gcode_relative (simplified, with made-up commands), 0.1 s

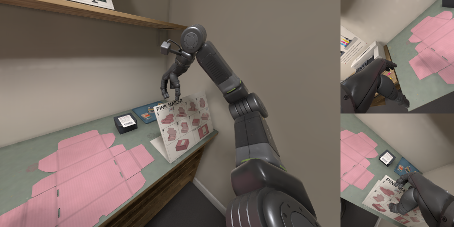R 447 -375 329, -21 0 -98, 98 0 -21, 52, tips 15 13 124, 24 78 126, 6 81 125, -10 40 66, -22 39 60. L 410 299 169, 0 0 -100, -100 0 0, 96, tips 15 12 123, 21 -106 124, 4 -106 125, -13 -107 122, -28 -104 102. Base. Head -41 28. Camera 117 -61 529, 61 -59 -53, -66 -75 7

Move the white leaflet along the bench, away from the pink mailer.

T1 G91 G1 X2.5 Y-10.3 Z-0.8 A0.0 B0.0 C0.0 S46.7
T1 M100 (index) 0.0 -1.0 0.0
T1 M100 (middle) 0.5 -2.1 0.0
